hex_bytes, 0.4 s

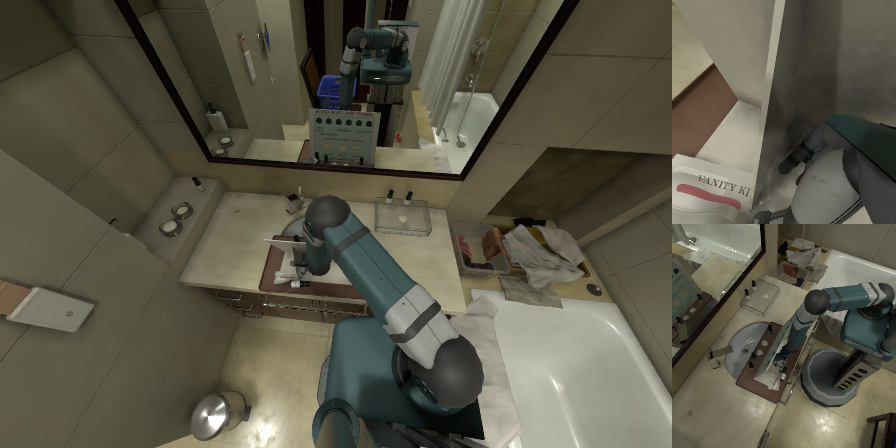R -153 942 402, -48 85 -22, 13 32 94, 28, tips 15 17 124, 15 77 125, 6 43 75. Base. Head 8 55. Camera 1754, 0 82 57, 100 0 0

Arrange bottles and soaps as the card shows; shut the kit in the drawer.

7F2813836800800800B448008008007F880C7FC800800800800800800800800
